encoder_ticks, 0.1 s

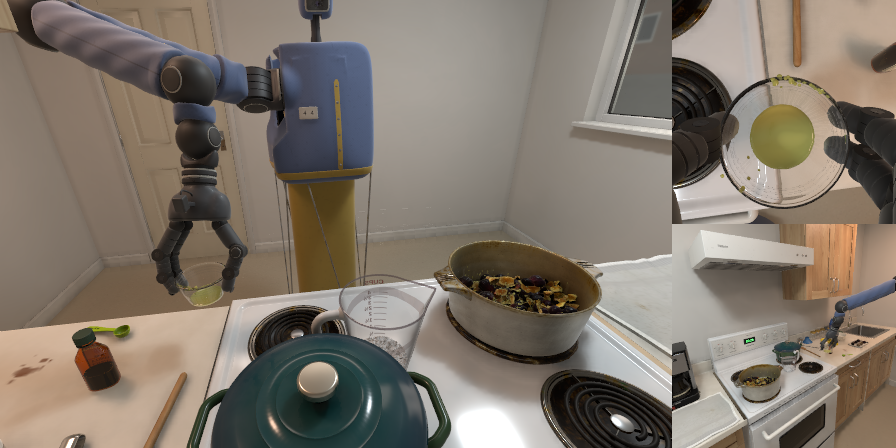R joints 116 46 -124 114 -64 -12 -105, 805 -305 138, 38 -7 -92, -18 -98 0, 72, tips 0 -49 176, 15 45 178, -15 46 178. Torso joints 762. Camera 1323 -110 464, -91 11 -41, 13 99 -4
3370,2568,638,3346,1321,1910,852,72,0,-49,176,15,45,178,-15,46,178,762

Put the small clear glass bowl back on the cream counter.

3343,2617,640,3333,1329,1889,805,57,0,-31,174,15,29,176,-15,29,176,762
